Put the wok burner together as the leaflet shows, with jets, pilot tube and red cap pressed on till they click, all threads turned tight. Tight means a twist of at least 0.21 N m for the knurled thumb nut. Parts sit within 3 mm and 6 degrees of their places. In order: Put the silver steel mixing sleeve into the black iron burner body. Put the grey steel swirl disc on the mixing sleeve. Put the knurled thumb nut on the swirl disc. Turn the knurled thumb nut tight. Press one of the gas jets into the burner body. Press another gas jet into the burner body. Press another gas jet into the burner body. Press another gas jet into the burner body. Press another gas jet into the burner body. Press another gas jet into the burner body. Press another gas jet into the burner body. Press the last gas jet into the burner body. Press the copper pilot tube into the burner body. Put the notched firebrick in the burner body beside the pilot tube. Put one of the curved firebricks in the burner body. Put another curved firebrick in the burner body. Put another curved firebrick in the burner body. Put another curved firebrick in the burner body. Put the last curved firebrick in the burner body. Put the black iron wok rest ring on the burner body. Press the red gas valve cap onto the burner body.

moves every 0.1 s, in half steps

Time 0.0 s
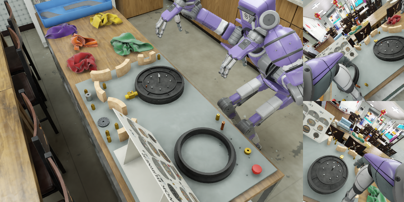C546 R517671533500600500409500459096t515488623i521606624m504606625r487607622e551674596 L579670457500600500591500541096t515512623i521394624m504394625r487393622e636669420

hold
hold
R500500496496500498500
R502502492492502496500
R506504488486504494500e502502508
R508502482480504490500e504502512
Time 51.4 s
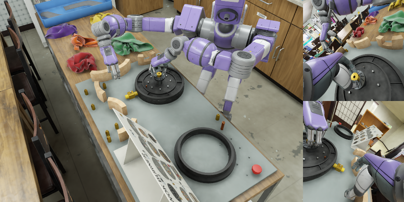C546 R445705499500600500534500406068t515505624i524588626m506588625r490540566e469683579 L501714504501600500600499490020t514472624i524438625m506437625r490457556e586665456

hold
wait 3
L500500502e500510498
Le494532498
Le492546498
Le494552498
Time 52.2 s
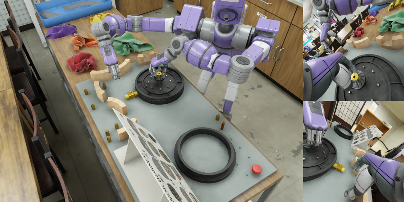C546 R445705499500600500534500406068t515505624i524588626m506588625r490540566e469683579 L501714504501600500600499490020t514472624i524437625m506437625r490457556e585671455

hold
hold
L500500500500502498500
L500500500500510500500t504474491i497515495m500509497e502496498
L500500502500526500500t504469488i497518493m500512495e506486496
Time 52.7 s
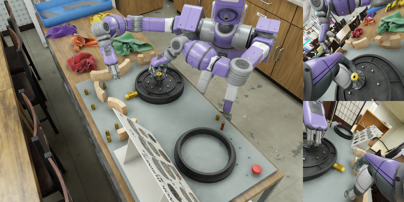C546 R445705499500600500534500406068t515505624i524588626m506588625r490540566e469683579 L501714504501600500599499487019t514472624i524437625m506438625r490457556e585675455

L500500502500554500500t505468487i497519493m500513495e512474494
L500500500500576500500e502486500
L500500500502590500500t505468487
L500500502502596500500e470538522
L502500502500584500500t502482494i497511496m499507497e464512530
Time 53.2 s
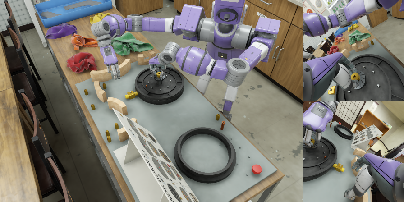C546 R445705499500600500534500406068t515505624i524588626m506588625r490540566e469683579 L501714504501600500561500421018t515471624i525438625m507438625r490457556e583676457

L502500502500550500500t500498500i500501500m500501500e476494522
Lt500501500i500499500m500499500
L502500500500496500500t500501500i501498500m500498500e508480496
L500502500498472500500t500501500i500498500m500498500e520470486
L500502498498440500500t501501500i500497500m500497500
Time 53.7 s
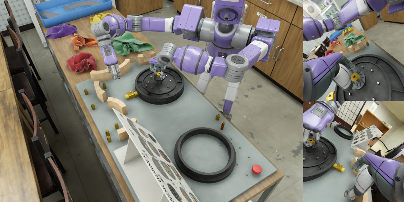C546 R445705499500600500534500406068t515505624i524588626m506588625r490540566e469683579 L501714504501600499562499421024t514474625i525435626m507435625r490457556e581672458

L500500500500418500500t501506500i500493500m500493500r500501503
L500498500500412500500t501505500i499494500r500502506
L502500500500416500500t500503500r500503507e516442504
L502500500500414500500m499499500r500501506e498486506
L500500500500414500500t500496500i500504500m499503500r500500505e482496516
